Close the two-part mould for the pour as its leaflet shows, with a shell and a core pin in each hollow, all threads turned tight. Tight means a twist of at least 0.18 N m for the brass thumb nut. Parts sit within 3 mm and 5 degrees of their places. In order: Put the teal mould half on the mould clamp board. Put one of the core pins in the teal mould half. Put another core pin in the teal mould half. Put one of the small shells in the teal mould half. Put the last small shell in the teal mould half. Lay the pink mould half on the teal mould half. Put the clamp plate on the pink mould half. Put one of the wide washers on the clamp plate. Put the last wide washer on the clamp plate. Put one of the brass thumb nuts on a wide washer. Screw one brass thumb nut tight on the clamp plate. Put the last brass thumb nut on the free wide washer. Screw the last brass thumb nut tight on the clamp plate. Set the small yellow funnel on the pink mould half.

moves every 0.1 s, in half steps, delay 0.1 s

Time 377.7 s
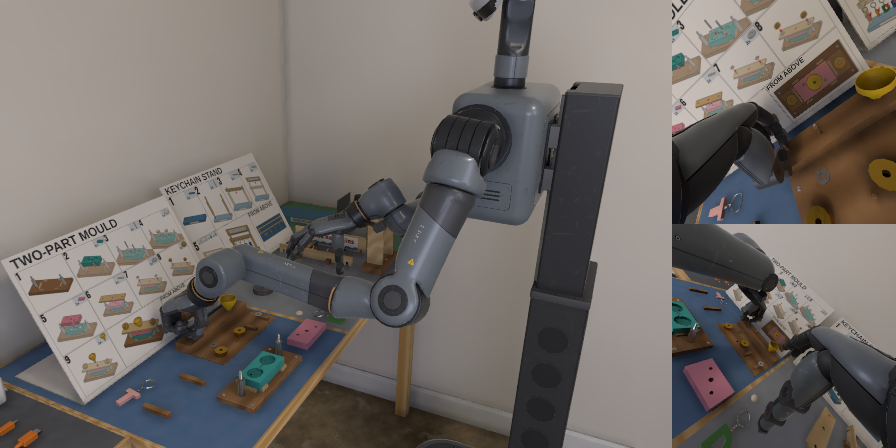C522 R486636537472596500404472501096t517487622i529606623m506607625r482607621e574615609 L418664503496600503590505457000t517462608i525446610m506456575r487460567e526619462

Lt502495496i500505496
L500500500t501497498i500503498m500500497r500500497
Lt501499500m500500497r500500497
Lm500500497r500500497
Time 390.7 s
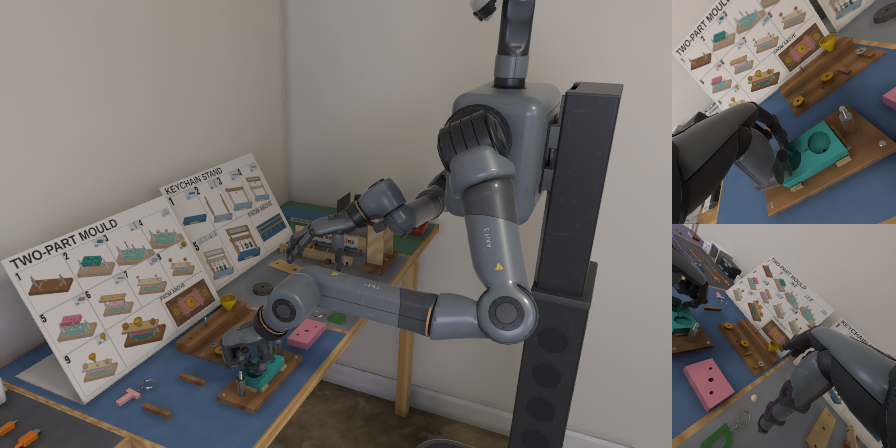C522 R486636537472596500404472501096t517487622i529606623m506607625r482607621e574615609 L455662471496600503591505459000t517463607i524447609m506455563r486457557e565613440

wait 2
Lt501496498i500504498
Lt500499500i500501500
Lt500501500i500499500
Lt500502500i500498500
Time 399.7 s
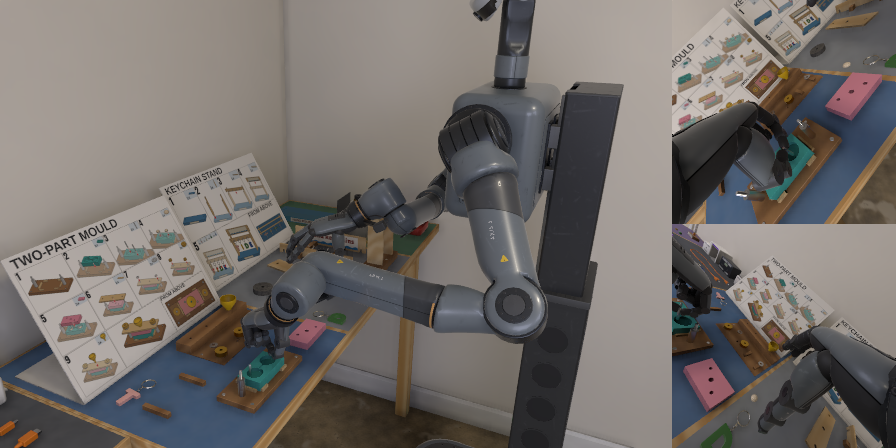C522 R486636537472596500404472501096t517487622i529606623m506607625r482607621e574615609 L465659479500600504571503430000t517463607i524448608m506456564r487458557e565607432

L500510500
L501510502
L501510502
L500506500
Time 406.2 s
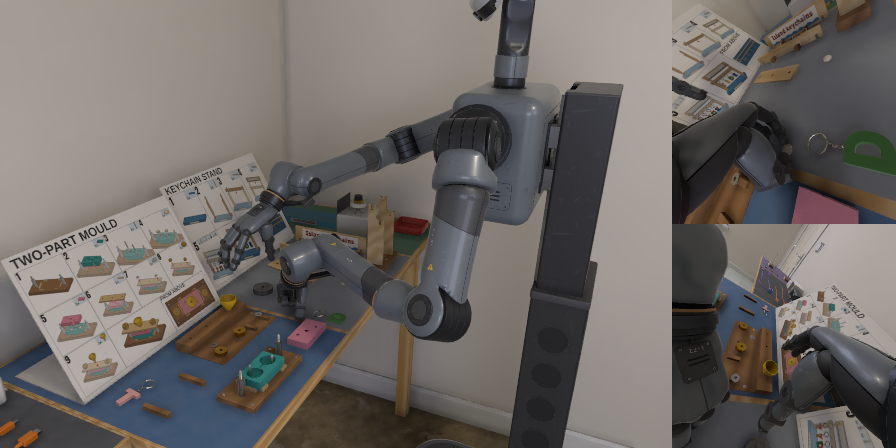C522 R447639548490599492427487433096t517487622i529606623m506607625r482607621e544584615 L475671539500600500528500404003t517468608i525441609m506456574r487460567e540619451

Lt501500499i500502498m500500499r500500498
Lt501498498i500502497m500500497r500500497
Lt501496499i500504498
Lt500496499m500500497r500500497
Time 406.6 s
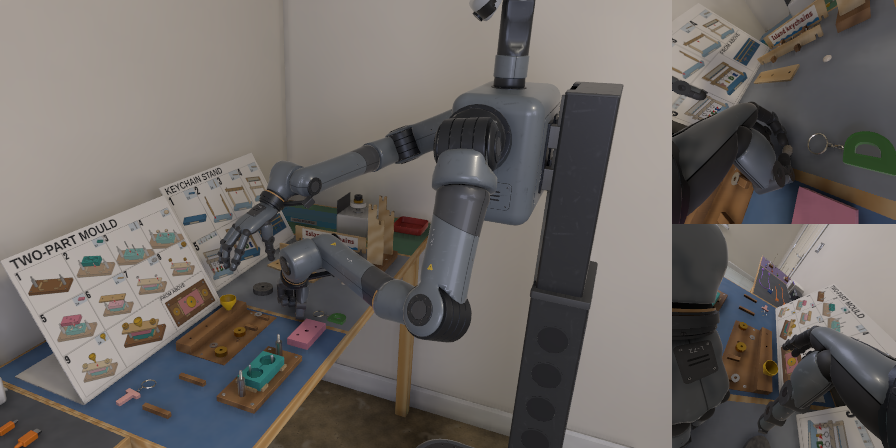C522 R447639548490599492427487433096t517487622i529606623m506607625r482607621e544584615 L475671539500600500528500404004t517469607i525442608m506456573r487459565e540619451

L500502500m500500497r500500497
Lm500500497
Lm500500497r500500497
Lm500500497
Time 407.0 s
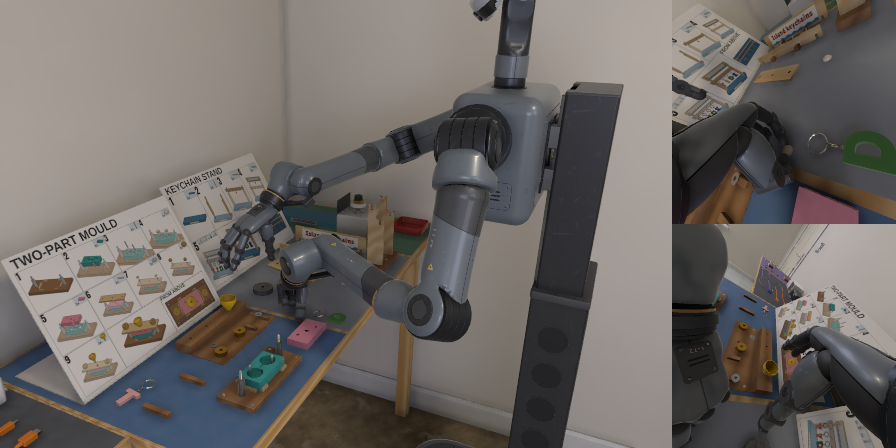C522 R447639548490599492427487433096t517487622i529606623m506607625r482607621e544584615 L475672539500600500528500404003t517469608i525442609m506456569r487459561e540619451

hold
Lm500500497r500499498
hold
L500500500
L500494500
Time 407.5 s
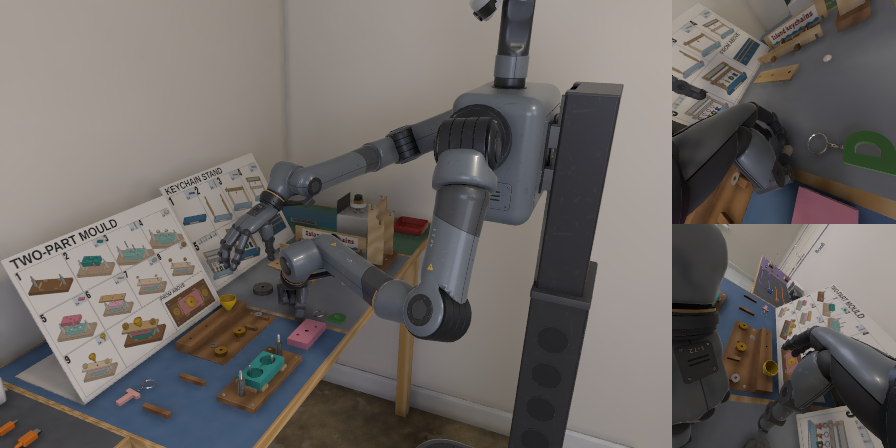C522 R447639548490599492427487433096t517487622i529606623m506607625r482607621e544584615 L475671539500600500528500404003t517469608i525442609m506456565r487459558e540619451

L500486500
L500482500
L502480499
L500468500
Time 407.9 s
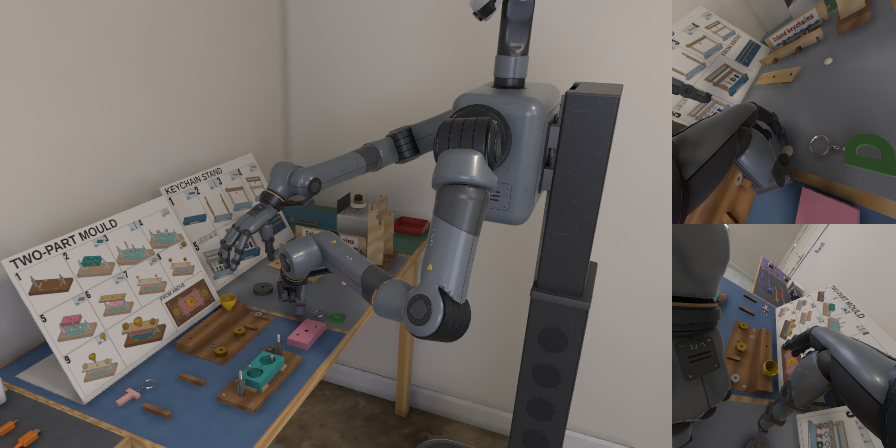C522 R447639548490599492427487433096t517487622i529606623m506607625r482607621e544584615 L475669539500600500528500404003t517469608i525442609m506456565r487458558e539618450

L499454498
L496430489
L493410473
L486426439501504497500
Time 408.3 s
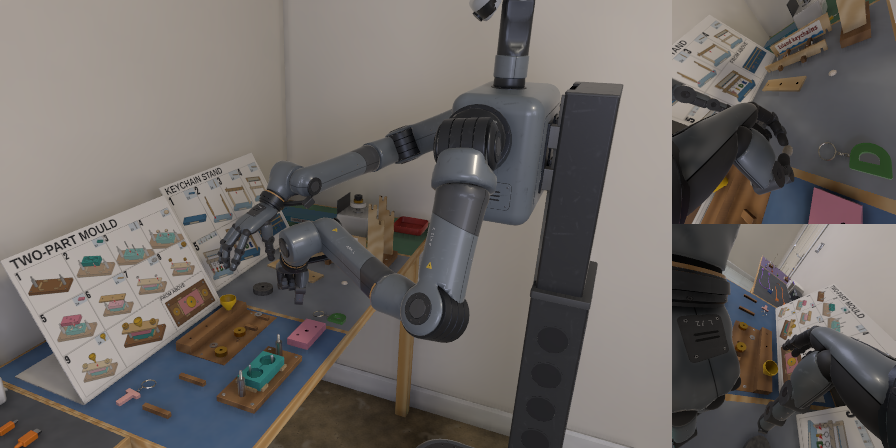C522 R447639548490599492427487433096t517487622i529606623m506607625r482607621e544584615 L474656537500600500528500404003t517469608i525442609m506456565r487458558e537616446

L481460404501508497500e511466446
L476486387500510500500e522464443
L474498381500510500500e522462448
L474502381499508498500e521464455
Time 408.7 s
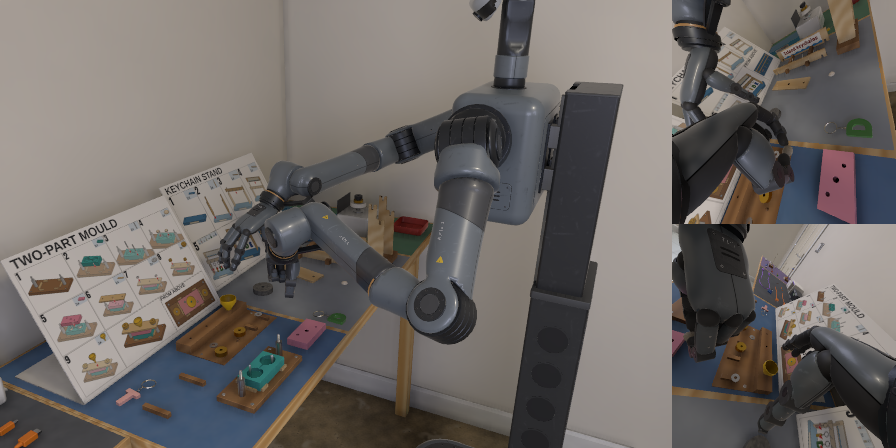C522 R447639548490599492427487433096t517487622i529606623m506607625r482607621e544584615 L470648516500600501523501403003t517469608i525442609m506456565r487458558e541608434

L474502383499508498500e517468463
L475504385500510500500e514472471
L474508388500508500500e508476477
L481528415497506499500e503488490
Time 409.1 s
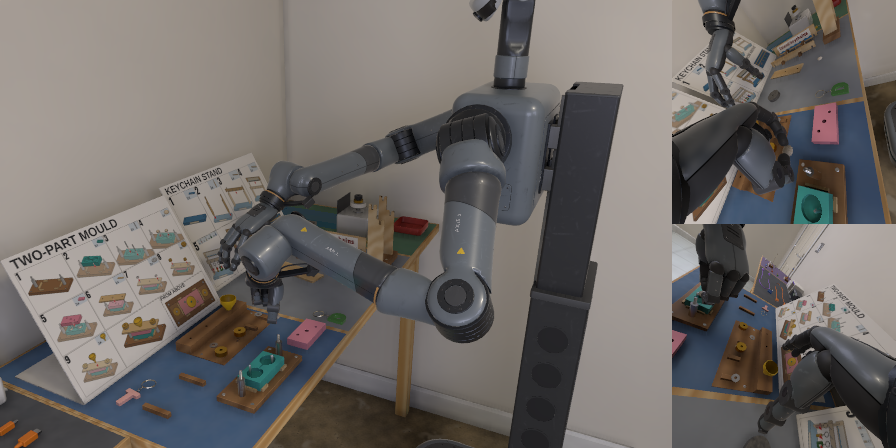C522 R447639548490599492427487433096t517487622i529606623m506607625r482607621e544584615 L464648491500600501516501401003t517469608i525442609m506456565r487458558e544601427

L490550454
L496552484
L499540496
L500526500
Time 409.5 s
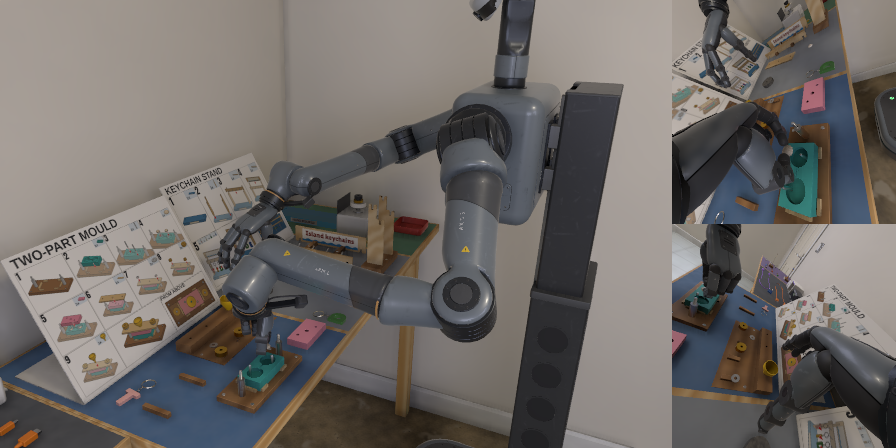C522 R447639548490599492427487433096t517487622i529606623m506607625r482607621e544584615 L461658481501600501514501401003t517469608i525442609m506456565r487458558e544602429

L503516501
L503508501t502495498r500499500
hold
hold
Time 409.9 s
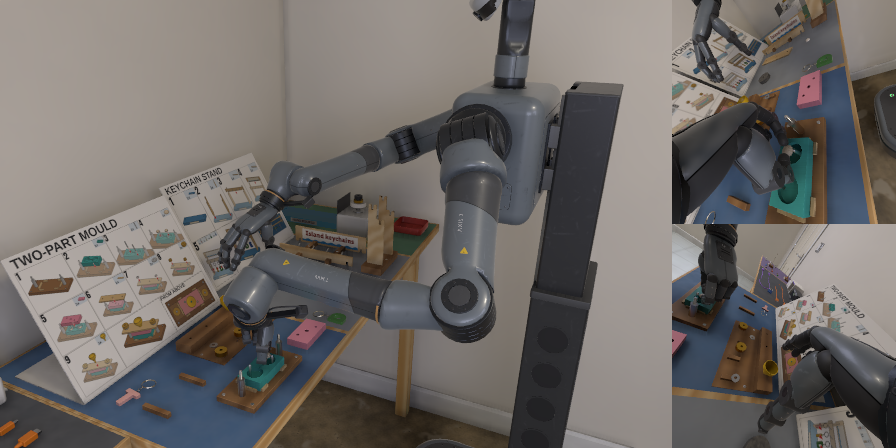C522 R447639548490599492427487433096t517487622i529606623m506607625r482607621e544584615 L462661481501600500514500401003t517469608i525442609m506456565r487458558e545603429

hold
L500500500
L500502500
L498506501
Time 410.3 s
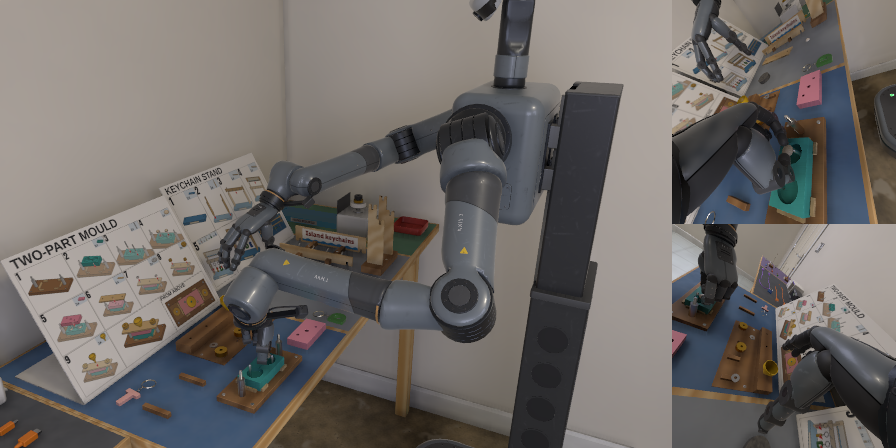C522 R447639548490599492427487433096t517487622i529606623m506607625r482607621e544584615 L462661481501600500514500401003t517469608i525442609m506456565r487458558e545603429

L499510503
L499510503501502502500
R500500500
hold
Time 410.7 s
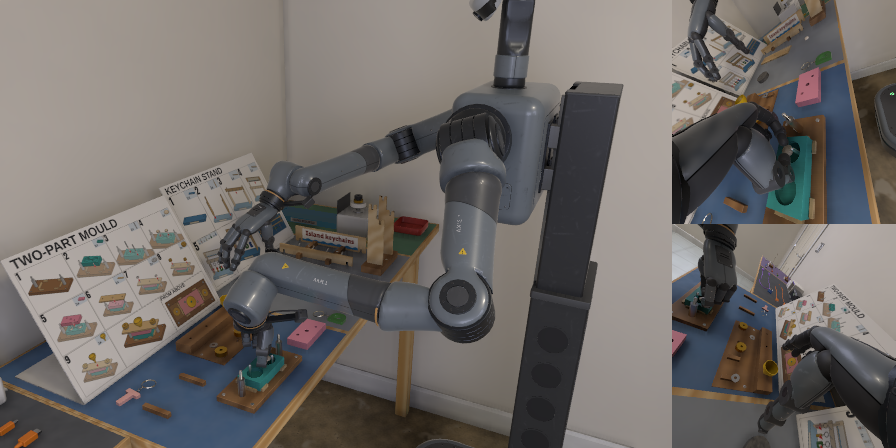C522 R447639548490599492427487433096t517487622i529606623m506607625r482607621e544584615 L461663482500600501513501401003t517469608i525442609m506456565r487458558e544604430

hold
Lt501497499i500502500
L500498500t500499500i500501500
Lt500501500i500499500
Lt500502500i500498499
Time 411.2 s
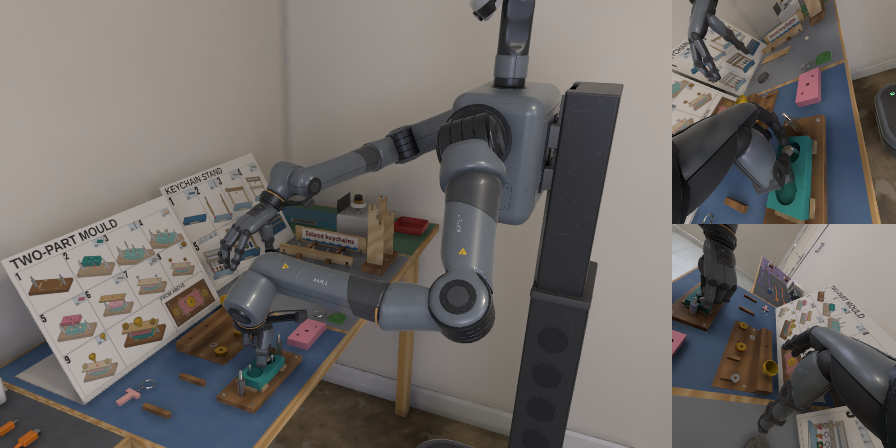C522 R447639548490599492427487433096t517487622i529606623m506607625r482607621e544584615 L461663482500600501513501401003t517469608i525442609m506456565r487458558e544604430

Lt500503500i500497500
Lt500502500i500496500m500500504r500501503
R501500502 L500498500i500496500m500500506r500502506
R498498512496500501500 L500486500i500497500m500501507r500502507
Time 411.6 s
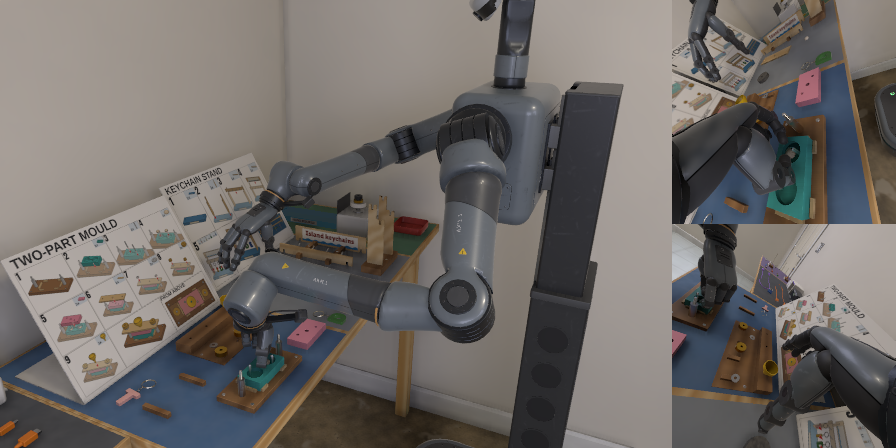C522 R447639548490599492427487433096t517487622i529606623m506607625r482607621e544584615 L461663482500600501513501401008t517471608i525438609m506456568r487459561e544604430

R497494525494500500500 L501470502i500498500m500500506
R496492543490500502500 L507454519500502500500m500500504r500500503
R494490559486502503500 L518446538500504500500
R490486582482504503500 L530464570500510500500m500500501
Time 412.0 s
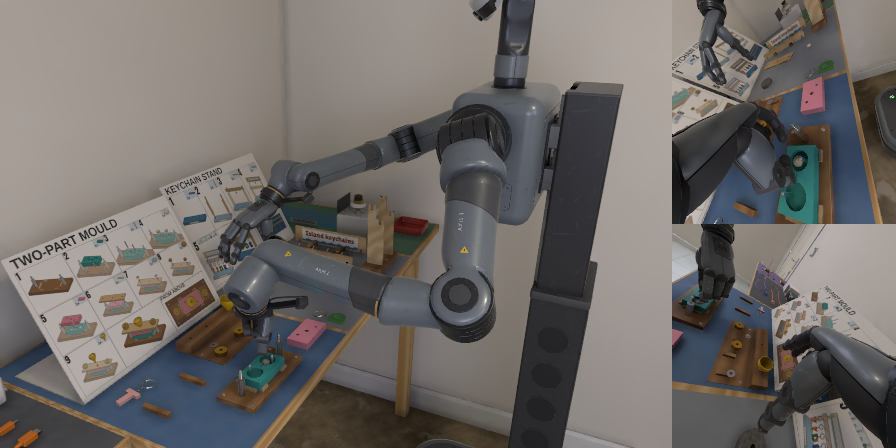C522 R446637556488598484427481434096t517487622i529606623m506607625r482607621e547584620 L463654486500600501512501401009t517471608i526436609m506456574r487460566e544602428

R487482596477502503500 L542488598499514498500
R486482598477502503500 L545498611500516500500
R487486591480502504500 L546500613500516500500
R490488571484502504500 L547500611500516500500
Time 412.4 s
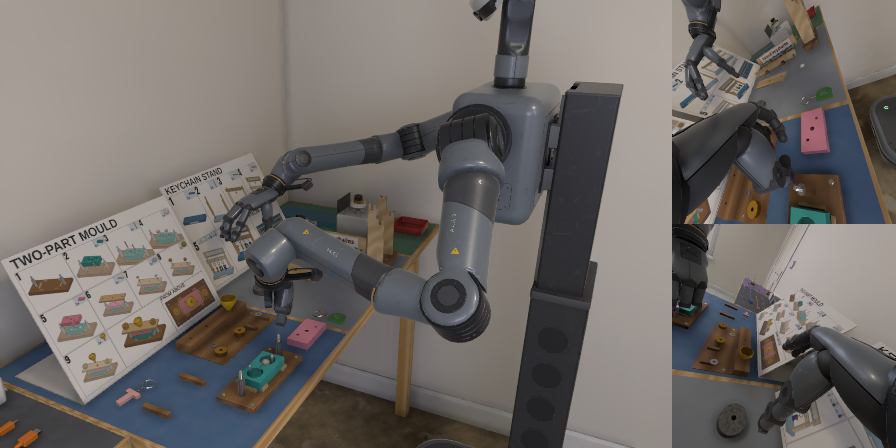C522 R443633576485594469427468440096t517487622i529606623m506607625r482607621e553585626 L473652509500600500500500400009t517471608i526436609m506457574r487460566e541605432

R492492551488502503500 L547498611502516499500e473530539
R495494526 L547498611502514499500
R499498507497500499500 L547498611502514499500
R500500500 L547500611502516499500
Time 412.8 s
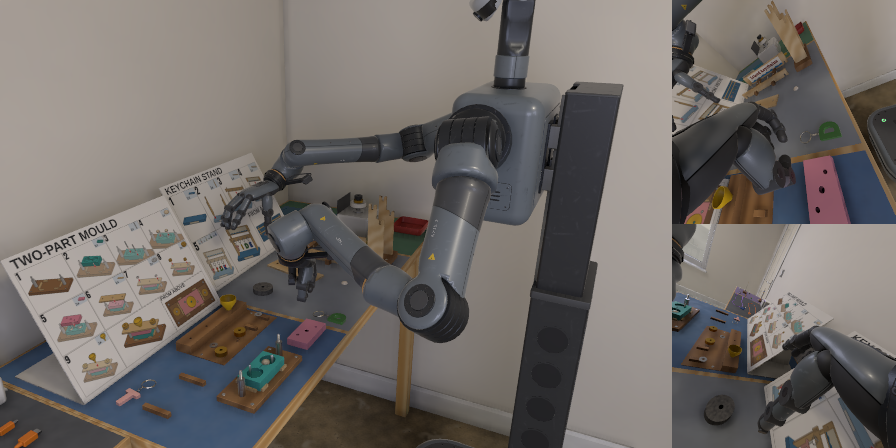C522 R442632583483591463427463442096t517487622i529606623m506607625r482607621e553586626 L483652533501600500489500401009t517471608i526436609m506457574r487460566e533611441

L547500611502516499500
L547498611501516502500e469530573
L547498611501516502500e472528580
L547498611502516499500e471520583
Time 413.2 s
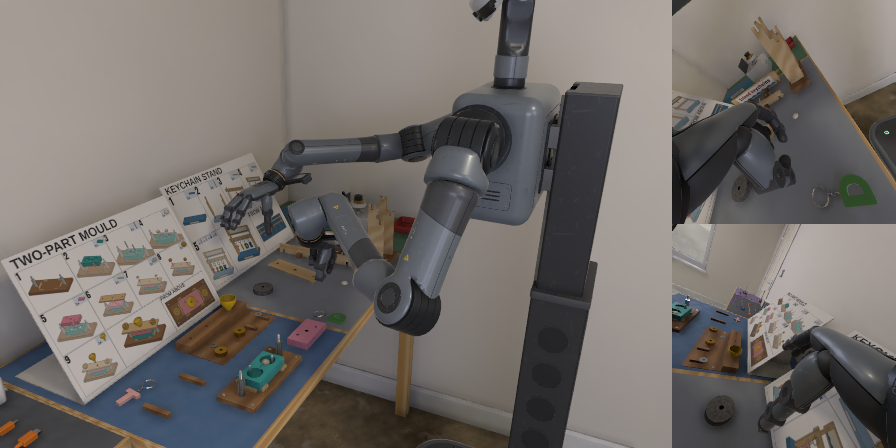C522 R442632583484591463427463442096t517487622i529606623m506607625r482607621e553586626 L494652557500600500476500403009t517471608i526436609m506457574r487460566e526617457

L545504607502514499500e475516583
L539528592502512499500
L532552569502510499500
L517558536
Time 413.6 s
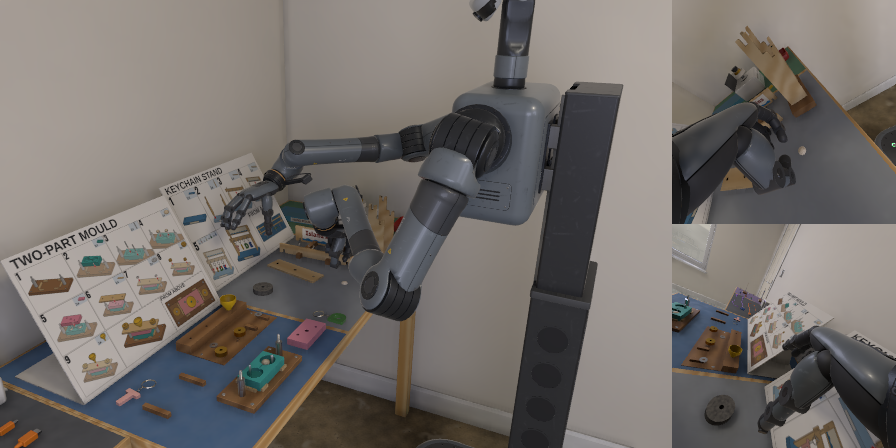C522 R442632583484591463427463442096t517487622i529606623m506607625r482607621e553586626 L503658578501600500467500406009t517471608i526436609m506457574r487460566e522620474

L504554509
L499542498501500502500
L501530497
hold
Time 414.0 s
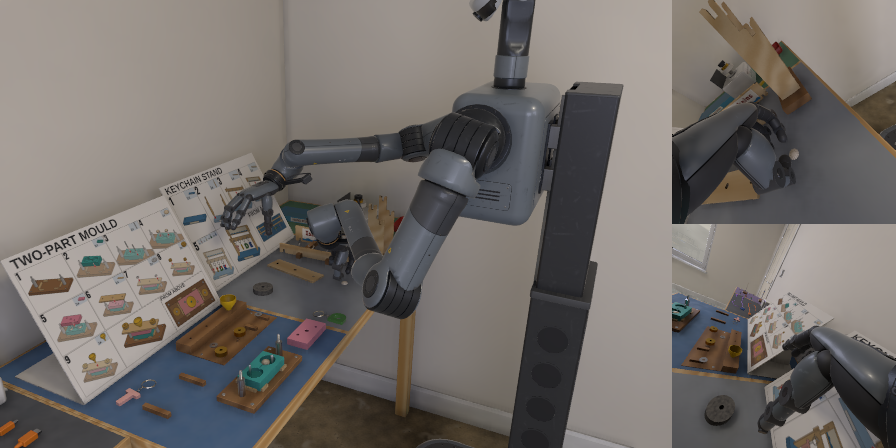C522 R442632583484591463427464442096t517487622i529606623m506607625r482607621e553586626 L503667579501600500466500406009t517471608i526436609m506457574r487460566e523621475

L500504500
hold
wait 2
L500504500
L500510500
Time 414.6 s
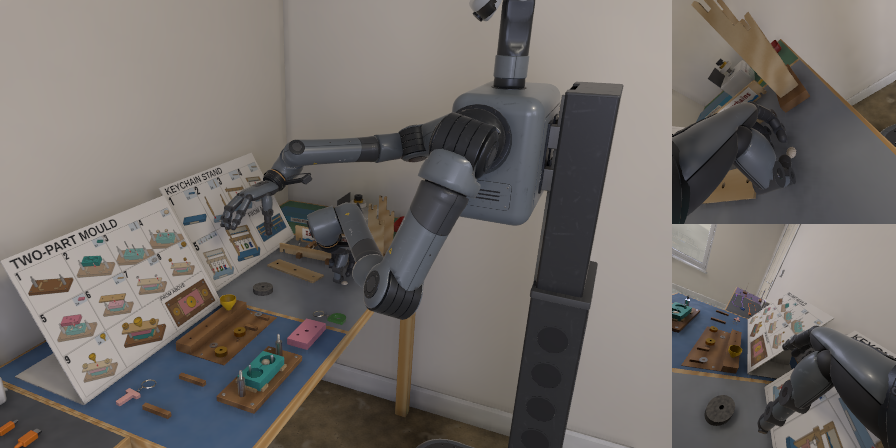C522 R442632583484591463427463442096t517487622i529606623m506607625r482607621e553586626 L503668579500600500466500406009t517471608i526436609m506457574r487460566e524621475

L500512500
L500512500
L500510500499500498500
L500508500
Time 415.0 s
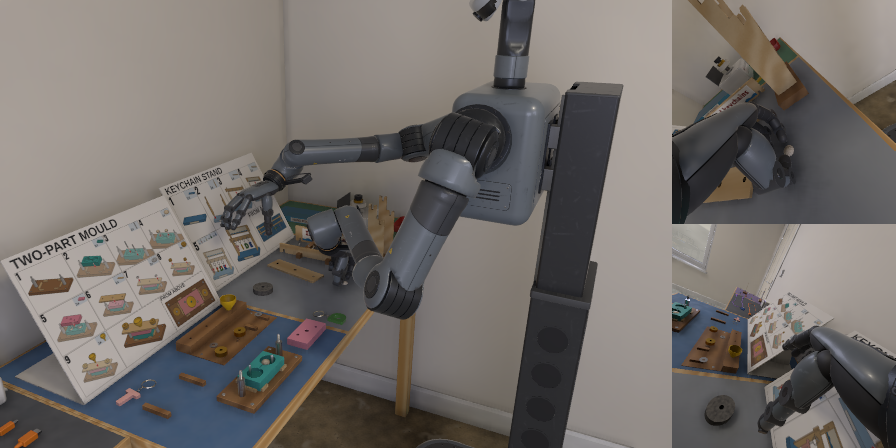C522 R442632583484591463427463442096t517487622i529606623m506607625r482607621e553586626 L503671579501600500466500406009t517471608i526436609m506457574r487460566e524621475

hold
hold
hold
Lt500495500i500505500
hold
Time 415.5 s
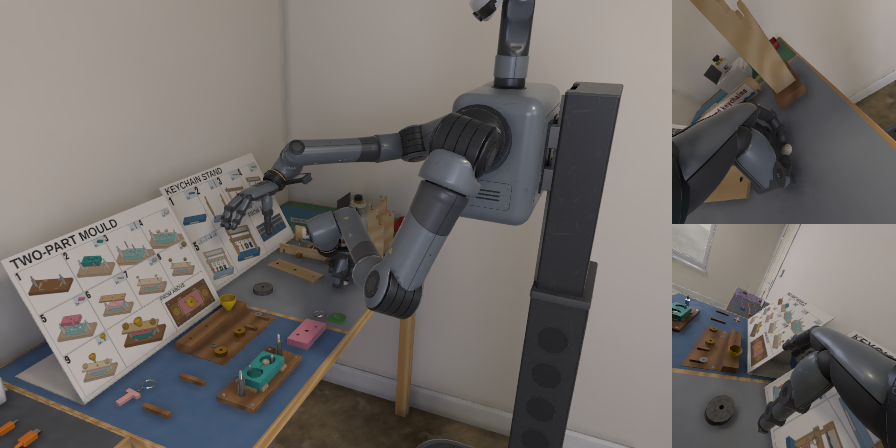C522 R442632583484591463427463442096t517487622i529606623m506607625r482607621e553586626 L503671579501600500466500406008t517471608i525437609m506457574r487460566e524621475

Lt500496500i500505500
Lt500498500i500505500
Lt500502499i500501499
Lt501500498i500503498m500500499r500500499
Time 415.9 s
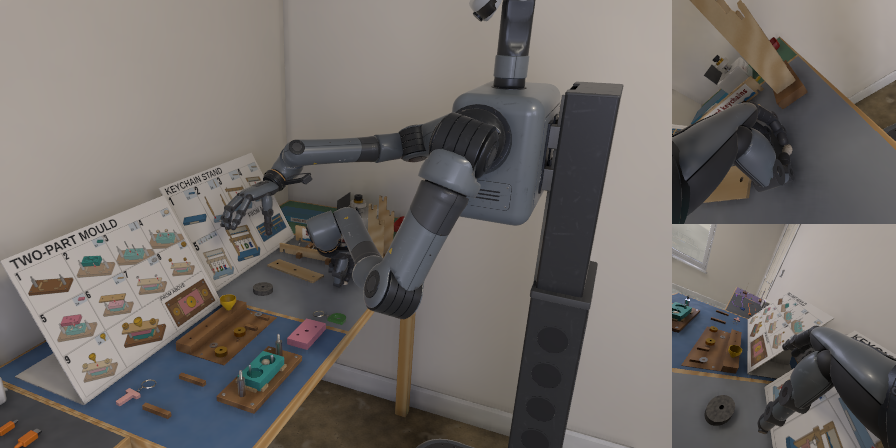C522 R442632583483591463427463442096t517487622i529606623m506607625r482607621e553586626 L503671579501600500466500406003t517468608i525441610m506457574r487460566e524621475

Lt501498498m500500497r500500497
Lt501496499i500504499
Lt500496499m500500497r500500497
Lm500500497r500500497
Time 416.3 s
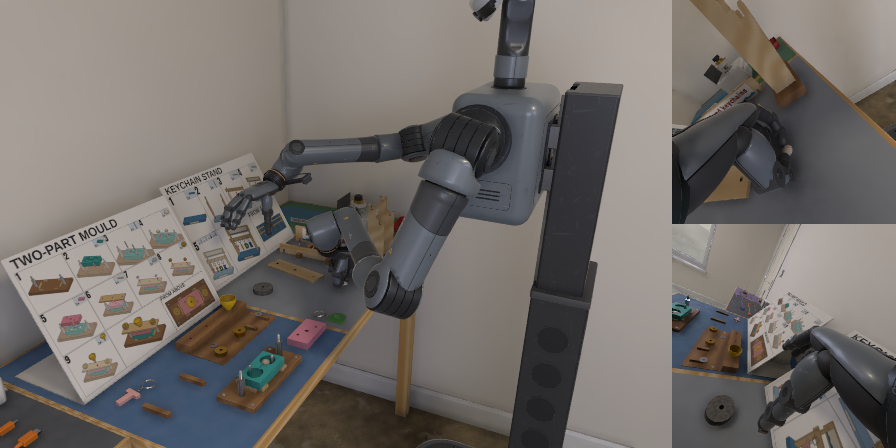C522 R442632583484591463427463442096t517487622i529606623m506607625r482607621e553586626 L503671579501600500466500406003t517469607i525442609m506456571r487460563e524621475

Lm500500497
L500498500m500500497r500500497
L500492500
L500484500m500500497r500499498
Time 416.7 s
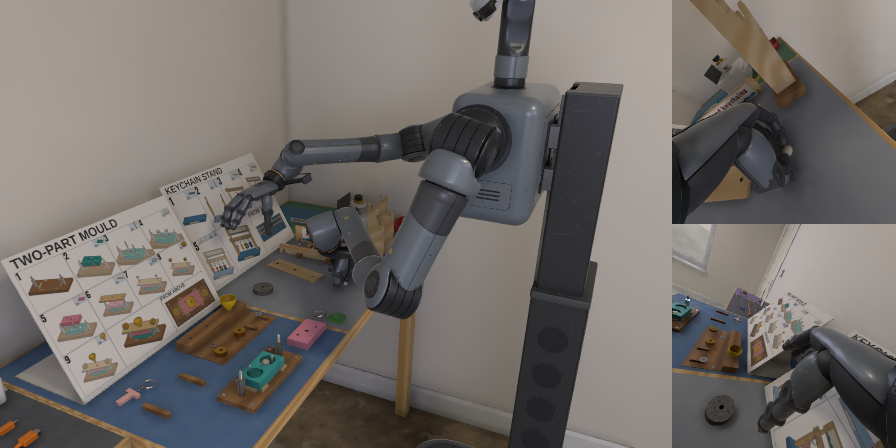C522 R442632583484591463427463442096t517487622i529606623m506607625r482607621e553586626 L503671579501600500466500406003t517469607i525442609m506456568r487459560e524621475

L500482500
L500476500
L500466500
L499446496
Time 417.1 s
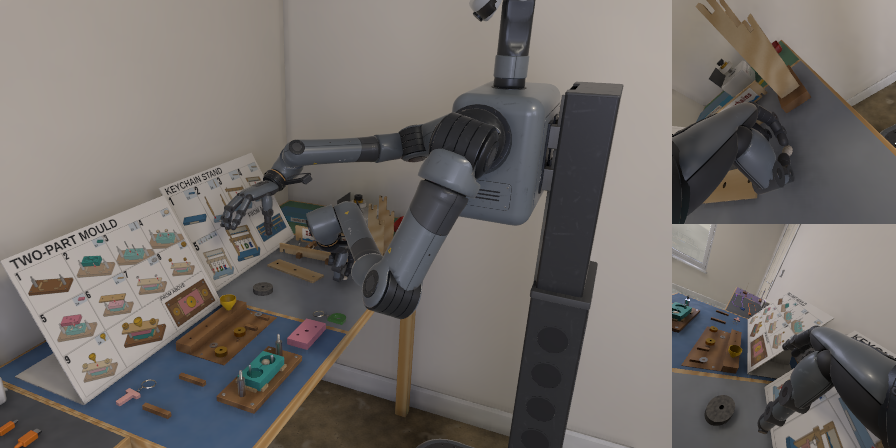C522 R442632583484591463427463442096t517487622i529606623m506607625r482607621e553586626 L503665579501600500466500406003t517469607i525442609m506456566r487459559e523620475

L495420487
L486416465500494500500
L472438431500482500500
L462468405500474500500e530494425
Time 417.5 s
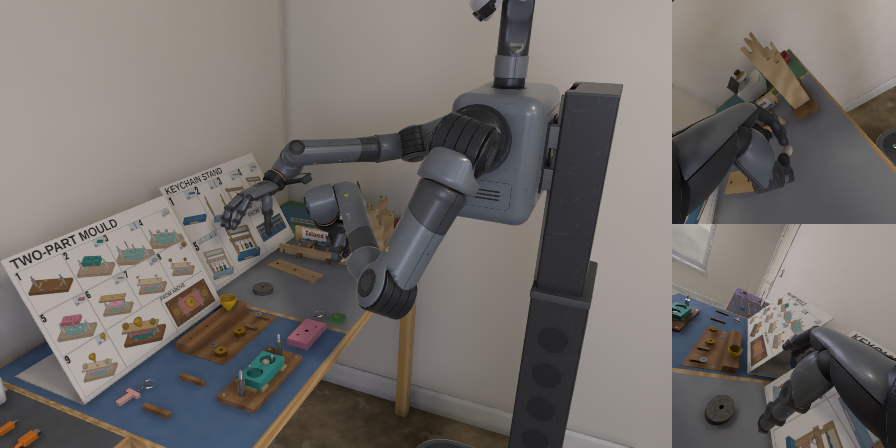C522 R442632583484591463427463442096t517487622i529606623m506607625r482607621e553586626 L501650574501600500470501405003t517469607i525442609m506456566r487459559e520619471

L457488394500472500500e542492418
L456498391497474499500e545486419
L456502391497474499500
L457504392498474501500
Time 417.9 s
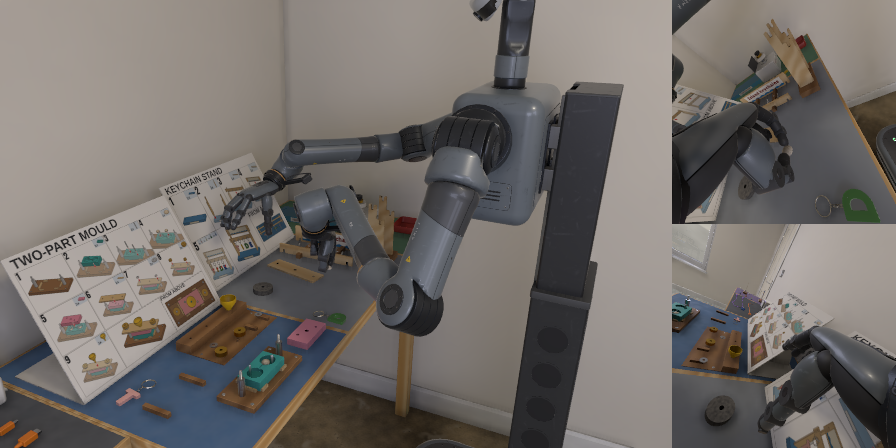C522 R442632583484591463427463442096t517487622i529606623m506607625r482607621e553586626 L490647547501600500493500400003t517469607i525442609m506456566r487459559e531615450

L457502392498474501500
L457500392500474500500
L457500392500472500500e550478454
L457500394498472501500e550480463
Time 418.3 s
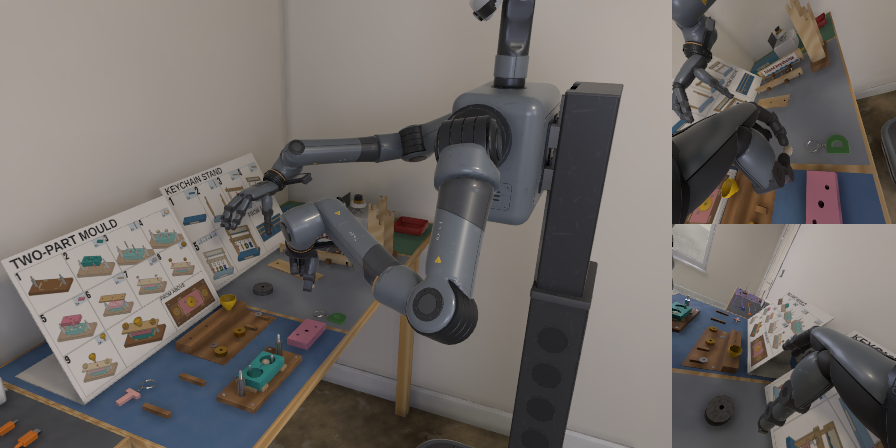C522 R442632583484591463427463442096t517487622i529606623m506607625r482607621e553586626 L480648524501600501514501401003t517469607i525442609m506456566r487459559e542610437

L457500394498474501500e543478468
L457502392498474501500e539480473
L457502392498474501500
L457500392500474500500
